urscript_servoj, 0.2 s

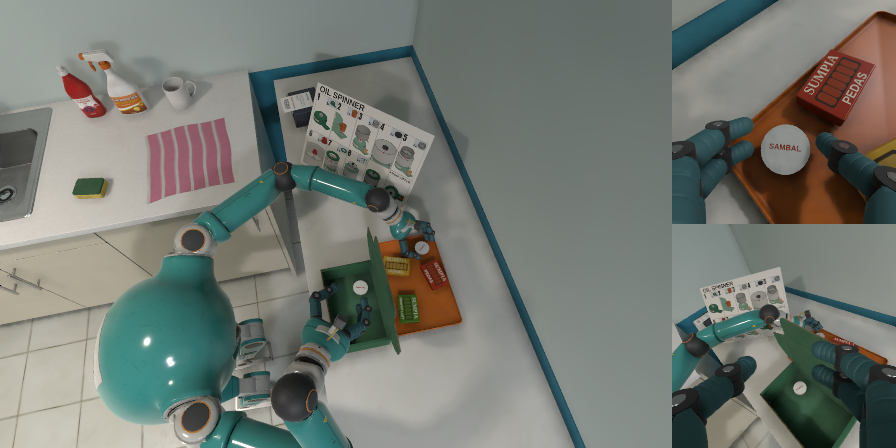R joints 118 56 -6 107 90 -98 129, 477 -79 389, 51 73 -46, 73 -65 -22, 48, tips 0 -33 146, 12 32 146, -12 32 147. L joints 111 61 -68 73 -88 49 -103, 763 139 35, 55 -43 -71, -72 -68 -15, 54, tips 0 37 145, 12 -35 146, -12 -35 146. Torso joints 320. Base. Camera 443 -308 1164, 5 46 -89, 98 -20 -4
servoj([2.0615, 0.9718, -0.1065, 1.8728, 1.5626, -1.7080, 2.2512]) # right
rq_move(158) # right
set_thumb([0.000, -0.033, 0.146]) # right
set_index([0.012, 0.032, 0.146]) # right
set_middle([-0.012, 0.032, 0.147]) # right
servoj([1.9435, 1.0582, -1.1889, 1.2677, -1.5443, 0.8636, -1.7972]) # left
rq_move(145) # left
set_thumb([0.000, 0.037, 0.145]) # left
set_index([0.012, -0.035, 0.146]) # left
set_middle([-0.012, -0.035, 0.146]) # left
set_torso([0.320])
set_base([0.000, 0.000, 0.0000])

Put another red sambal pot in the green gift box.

rq_move(157) # right
set_thumb([0.000, -0.034, 0.146]) # right
set_index([0.012, 0.032, 0.147]) # right
set_middle([-0.012, 0.033, 0.146]) # right
servoj([1.9251, 1.0551, -1.1928, 1.2719, -1.5565, 0.8415, -1.7929]) # left
set_thumb([0.000, 0.036, 0.145]) # left
set_index([0.012, -0.034, 0.147]) # left
set_middle([-0.012, -0.034, 0.147]) # left
